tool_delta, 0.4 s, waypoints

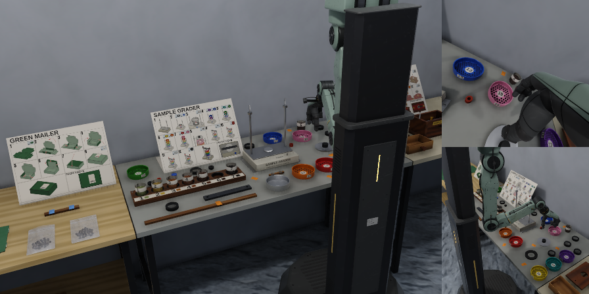R 425 842 2005, 0 100 0, -6 0 100, 74, tips 19 10 149, 31 103 150, 8 102 150, -13 48 79. Base. Camera 957, -3 42 91, 100 6 0

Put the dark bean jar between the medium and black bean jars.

R509616505500500550501t500499500m500500500r500501500 B500500500
